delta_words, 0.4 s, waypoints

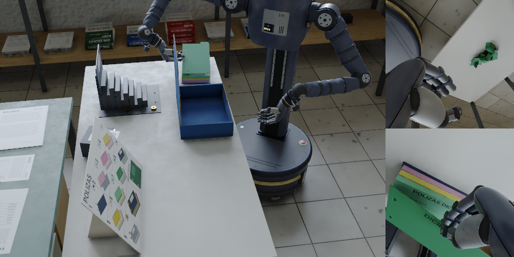R -72 1156 2052, 99 9 -12, -8 99 14, 0, tips 16 42 124, 22 53 126, 4 52 125, -11 50 120, -27 49 109. L 301 1309 1736, -97 21 9, -21 -98 2, 24, tips 15 -28 124, 21 -66 125, 4 -66 125, -12 -67 122, -28 -69 109. Base. Camera 2046, -1 62 78, 100 2 0

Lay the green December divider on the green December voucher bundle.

R down 7 away 2 tipaway 0 open 1t502527487i497481492m500496498r500495498l500500500 L right 0 open 1t500500500i500500500m500500500r500500500l500500500 B500500500
